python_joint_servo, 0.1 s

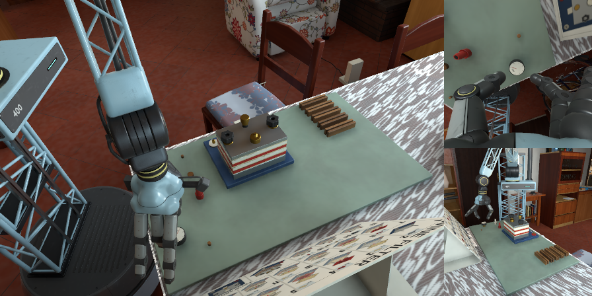R joints 2 42 -30 122 42 24 31, 539 -262 99, -1 -6 -100, -9 -99 6, 50, tips 0 -38 176, 30 125 156, 0 36 178, -30 122 159. Torso joints 547. Base. Camera 719 -607 709, -9 68 -73, 100 3 -9
arm.servo_j([0.035, 0.738, -0.521, 2.131, 0.741, 0.427, 0.541])
arm.gripper.move(0.050)
arm.move_thumb(0.000, -0.038, 0.176)
arm.move_index(0.030, 0.125, 0.156)
arm.move_middle(0.000, 0.036, 0.178)
arm.move_ring(-0.030, 0.122, 0.159)
torso.move(0.547)
base.move(0.000, 0.000, 0.000)

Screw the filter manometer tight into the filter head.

arm.servo_j([0.039, 0.739, -0.513, 2.132, 0.741, 0.416, 0.528])
arm.move_ring(-0.030, 0.125, 0.156)
